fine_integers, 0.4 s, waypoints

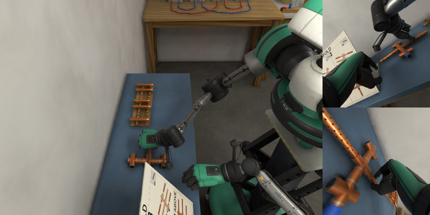R 557 -141 24, -9 -52 -85, 98 -18 1, 7, tips 15 31 124, 16 59 126, 6 45 63, -10 43 56, -22 42 51. L 435 82 75, 45 -9 -89, -88 14 -45, 13, tips 15 -27 124, 15 -67 125, 6 -44 74, -10 -40 66, -21 -39 60. Base. Camera 570 479 837, -8 -72 -69, -99 14 -3
55712,-14069,2380,20943,17385,-5889,657,1526,3056,12445,1561,5940,12609,634,4486,6289,-1039,4310,5552,-2156,4157,5081,43511,8232,7472,-18116,21367,-5302,1299,1493,-2710,12445,1498,-6654,12526,638,-4363,7435,-990,-4040,6635,-2138,-3936,5978,0,0,0

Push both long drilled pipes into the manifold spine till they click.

55175,-15339,3707,21371,17967,-4968,1372,1536,2680,12436,1471,6662,12505,634,4386,6689,-1039,4110,5952,-2156,4107,5331,50487,5516,6563,-19709,20540,382,1356,1481,-2658,12485,1507,-6715,12539,631,-4356,7435,-992,-4042,6639,-2117,-3945,5981,1,-5,0
